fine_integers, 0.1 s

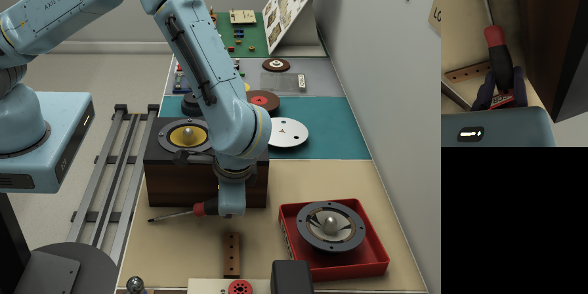R 557 -195 72, -10 25 -96, -4 97 26, 32. Base. Camera 570 -805 641, -3 80 -60, 100 4 -1
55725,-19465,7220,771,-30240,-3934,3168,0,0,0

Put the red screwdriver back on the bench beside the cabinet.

56434,-18822,4697,655,-30965,-3925,0,1,21,0
